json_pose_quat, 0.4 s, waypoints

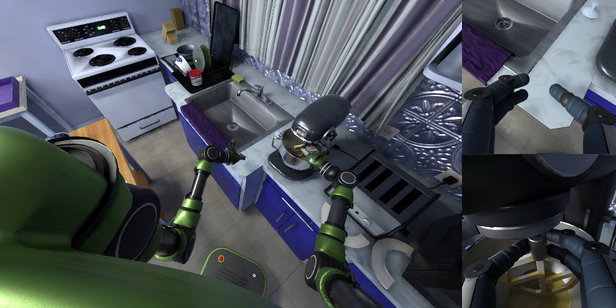R 730 -124 1142, 93 35 -15, 35 -94 0, 16, tips 0 -18 144, 12 15 146, -12 15 145. L 601 209 1034, 71 0 -71, -1 -100 0, 26, tips 0 22 146, 12 -21 147, -12 -21 147. Base. Head 23 55. Camera 103 28 1786, 53 23 -82, 39 -92 0
{"right": {"position": [0.730, -0.124, 1.142], "rotation": [0.115, -0.747, -0.137, -0.641], "gripper": 0.016, "thumb": [0.000, -0.018, 0.144], "index": [0.012, 0.015, 0.146], "middle": [-0.012, 0.015, 0.145]}, "left": {"position": [0.601, 0.209, 1.034], "rotation": [0.001, 0.924, -0.003, 0.382], "gripper": 0.026, "thumb": [0.000, 0.022, 0.146], "index": [0.012, -0.021, 0.147], "middle": [-0.012, -0.021, 0.147]}, "base": [0.000, 0.000, 0.000], "head": [0.405, 0.956]}

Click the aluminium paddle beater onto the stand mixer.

{"right": {"position": [0.729, -0.124, 1.142], "rotation": [0.116, -0.744, -0.136, -0.644], "gripper": 0.001, "thumb": [0.000, 0.012, 0.129], "index": [0.012, -0.013, 0.130], "middle": [-0.012, -0.014, 0.129]}, "left": {"position": [0.600, 0.210, 1.035], "index": [0.012, -0.021, 0.146], "middle": [-0.012, -0.022, 0.146]}, "base": [0.000, 0.000, 0.001]}
